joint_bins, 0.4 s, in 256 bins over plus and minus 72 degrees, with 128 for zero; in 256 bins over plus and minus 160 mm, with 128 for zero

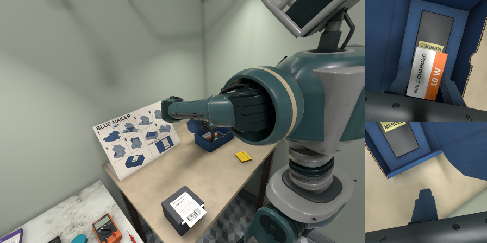R joints 31 19 -24 98 25 -103 -61, 518 -190 130, 27 3 -96, 96 -5 27, 0. L joints 76 17 -103 76 82 -56 -20, 504 13 62, 8 -22 -97, -99 -14 -5, 51. Torso joints 496. Base. Camera -188 521 615, 80 -39 -46, -48 -87 -10

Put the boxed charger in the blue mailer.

128 128 128 128 128 128 128 1 123 125 129 119 131 129 121 97 128 128 128 128
